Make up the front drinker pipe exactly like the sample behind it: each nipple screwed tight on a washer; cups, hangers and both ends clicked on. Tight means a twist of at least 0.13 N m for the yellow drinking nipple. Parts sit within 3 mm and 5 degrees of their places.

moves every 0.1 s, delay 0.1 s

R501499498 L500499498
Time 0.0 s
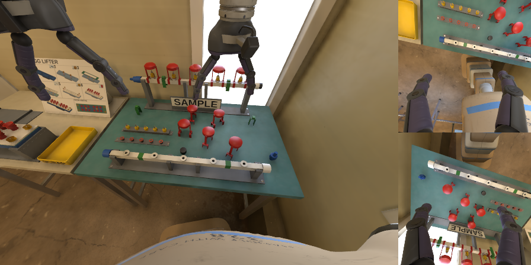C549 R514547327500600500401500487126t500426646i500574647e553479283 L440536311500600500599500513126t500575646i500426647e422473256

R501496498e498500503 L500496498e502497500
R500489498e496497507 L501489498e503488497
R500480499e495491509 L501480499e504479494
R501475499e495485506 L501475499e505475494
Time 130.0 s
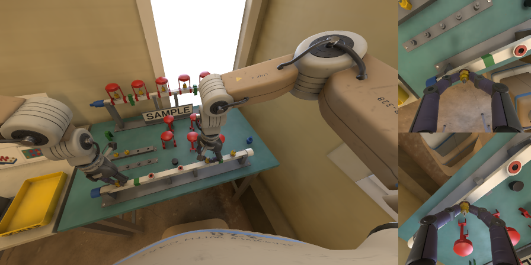C549 R507619319500600500417500555013t500485645i500514646e555527313 L424620297500600500597500477012t500514645i500486646e384519278

R501499499500496500500 L501499499500496500500
hold
hold
L501498499
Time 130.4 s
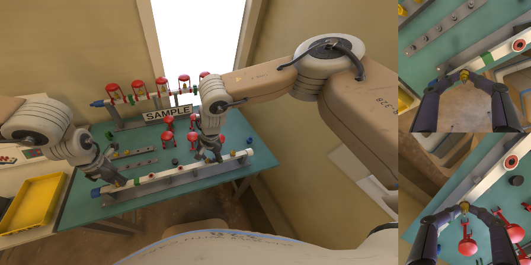C549 R507619319500600500416500554012t500485645i500514646e555527313 L424620297500600500598500478012t500514645i500486646e384519278

hold
Lt500487494i500520491
Lt500497499i500505499
L501498499500499500500t500502500i500499500
L501498499500496500500t500503500i500497500
L501499499500488500500t500503500i500496500
L501499499500470500500
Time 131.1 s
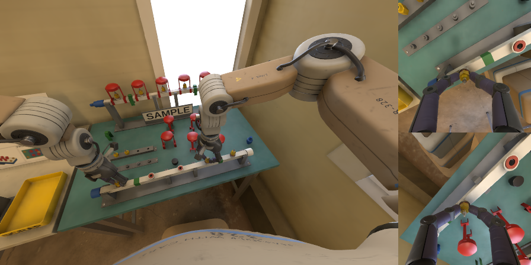C549 R507619319500600500416500554012t500485645i500514646e555527313 L424620297500600500598500482018t500517645i500483646e384519278

L501499499500453501500t500502500
L501499499500444501500t500502500i500498500e501504502
L502498499500443500500t500502500
L501498499501444500500
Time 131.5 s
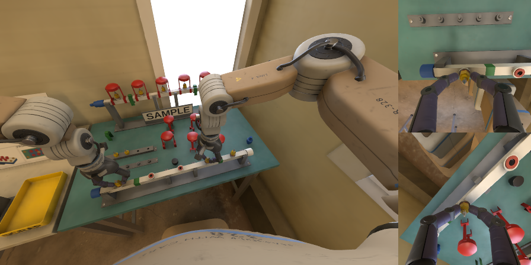C549 R507619319500600500416500554012t500485645i500514646e555527313 L424620297500600499589501546023t500520645i500480646e383521278

L501499499500450500500e501504501
L501499499500470500500
hold
hold
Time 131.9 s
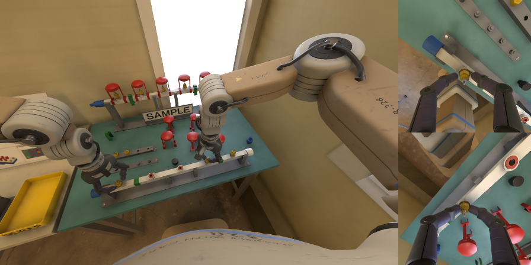C549 R507619319500600500416500554012t500485645i500514646e555527313 L424620297500600499551500586025t500521646i500480646e383522278

Lt500499500i500502500
Lt500496500i500504500
Li500504500
Lt500496500i500504500
Lt500496500i500505500
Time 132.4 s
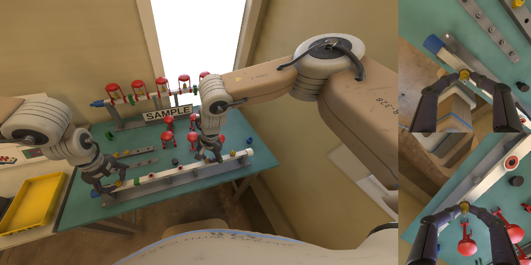C549 R507619319500600500416500554012t500485645i500514646e555527313 L424620297500600500550500586016t500516646i500484647e382522278

hold
Lt500499500i500503499
Lt500491496i500515493
Lt500483492i500525487
Lt500480490i500529484
hold
Lt500480491i500529485
Rt500520490i500471485
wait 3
L501498499500501501500
L501498499500503501500
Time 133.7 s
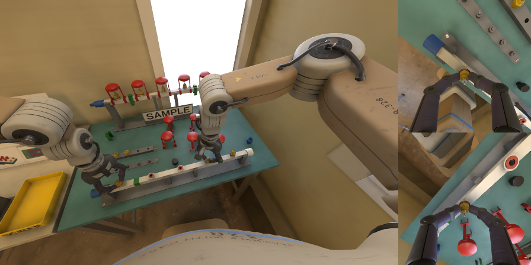C549 R507619319500600500416500554012t500485645i500514646e555527313 L424620297500600500550500586012t500514645i500486646e382522278

L501498499500504500500
L501498499500508500500
L501498499500513500500
L501498499500516500500
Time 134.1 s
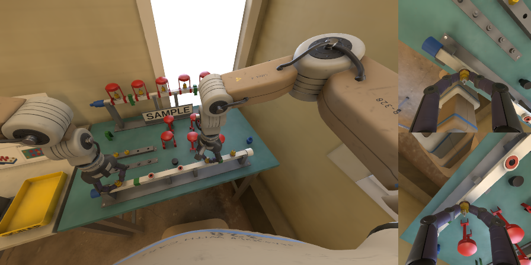C549 R507619319500600500416500554012t500485645i500514646e555527313 L424620297500600499560501580012t500514645i500486646e383522278

L501498499500517500500
L501498499500514500500
L501498499500510500500
L501498499500507500500
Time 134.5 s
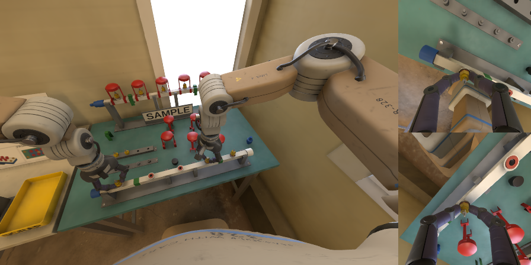C549 R507619319500600500416500554012t500485645i500514646e555527313 L424620297500600499574501568012t500514645i500486646e383522278

L501498499500506500500
L501498499500499500500
hold
hold
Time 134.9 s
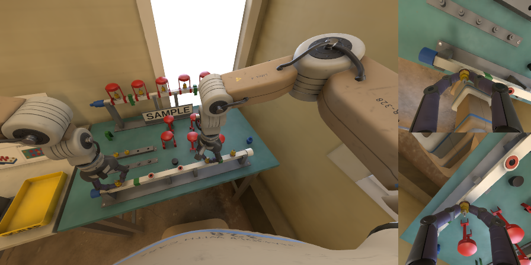C549 R507619319500600500416500554012t500485645i500514646e555527313 L424620297500600499575501566012t500514645i500486646e383522278

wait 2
Rt500517492i500476489 L501499499500501500500t500484493i500524489
Rt500506498i500491497 Lt500494498i500509497
Rt500499500i500501500 L501498499t500501500i500499500
Rt500497500i500503500 Lt500503500i500497500
Rt500496500i500504500 Lt500505500i500496500
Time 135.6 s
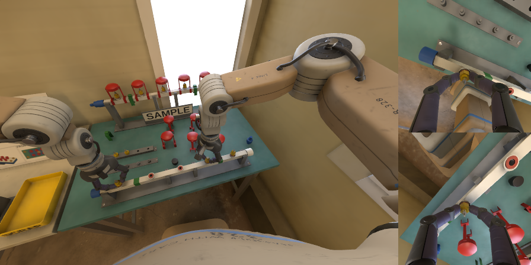C549 R507619320500600500416500555016t500483645i500516646e555527313 L424620297500600499575501566015t500516646i500484646e383522278

R501497499t500494500i500507500 L501497499t500506500i500494500
R501487498e500488498 L501488499
R502477499500497500500i500504500e501478496 L501477499500498500500
R505471500500485500500i500501500e505474495 L498472504500486501500
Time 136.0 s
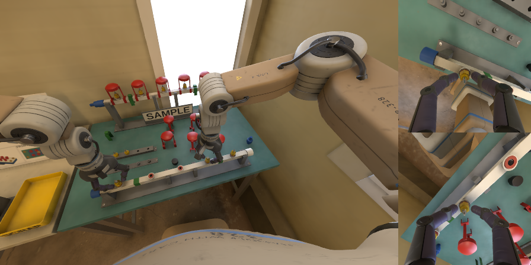C549 R507617319500600500416500555027t500478645i500521646e555525312 L424618297500600499576501565026t500522646i500479646e382520277

R508472501500471500500e506474494 L494474509500473501500
R511482502500459500500 L491485515500460501500
R513493503500451500500 L488496519500452500500
R514500503499448500500 L487503520500449500500
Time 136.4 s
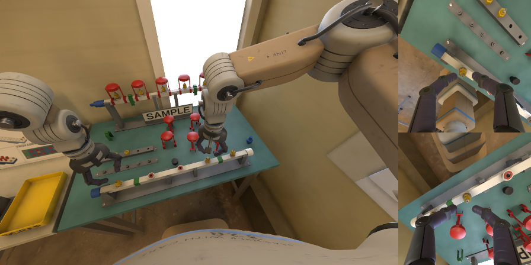C549 R510607320500600500401500512029t500477645i500523646e559514310 L421609302500600499540501592028t500522646i500478646e381517275

R514500503499447500500 L487504520500448501500t500501500
R514499502500446500500 L488504519501448501500e503507505
R514499502500446500500 L488504518501448501500e503506505
R515499502500445500500 L487504519501447501500
